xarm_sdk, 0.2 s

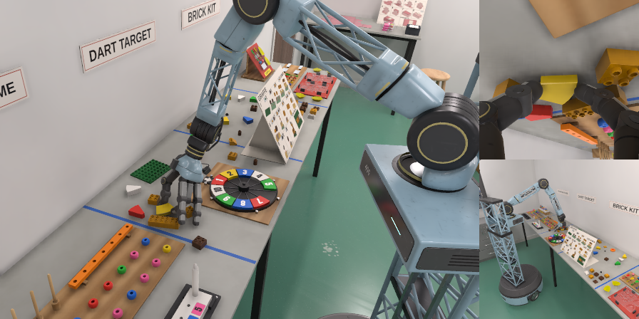R 697 -264 19, 38 33 -86, -63 78 1, 37, tips 0 -32 176, 30 110 169, 0 29 178, -30 111 168. Base. Camera 521 734 826, -3 -85 -53, -100 0 6
arm.set_servo_cartesian([697.3, -263.9, 18.5, 179.1, 30.3, -141.3])
arm.set_gripper_position(209)
arm.move_thumb(0.0, -32.0, 175.8)
arm.move_index(30.3, 109.5, 168.5)
arm.move_middle(0.0, 28.8, 177.8)
arm.move_ring(-30.3, 110.8, 168.4)
base.move(0.0, 0.0, 0.0)

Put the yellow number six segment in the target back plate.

arm.set_servo_cartesian([697.4, -264.0, 19.4, 179.1, 30.3, -141.3])
arm.set_gripper_position(123)
arm.move_thumb(0.0, -28.4, 174.4)
arm.move_index(30.3, 105.6, 171.0)
arm.move_middle(0.0, 22.8, 176.7)
arm.move_ring(-30.3, 113.4, 166.0)
base.move(0.2, 0.0, 0.0)
